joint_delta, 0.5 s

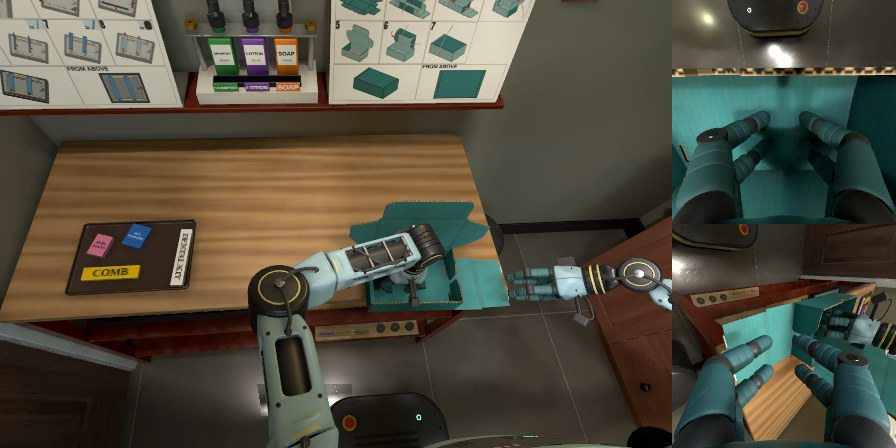R joints 13 84 -36 115 -59 48 98, 397 -230 872, 15 71 -69, -1 70 72, 23, tips 19 -20 131, 19 20 131, -19 20 131, -19 -20 131. L joints 74 19 -96 88 75 -78 -21, 446 23 797, 0 0 -100, 5 100 0, 29, tips 18 23 131, 19 -22 131, -19 -22 131, -19 24 131. Torso joints 676. Base. Camera 170 249 1637, 47 -9 -88, -7 -100 6

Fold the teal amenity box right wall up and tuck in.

R425416434214779643129501i500500500m500499500 L493499496491497507496503t501501501i500497501m500498501r500499500
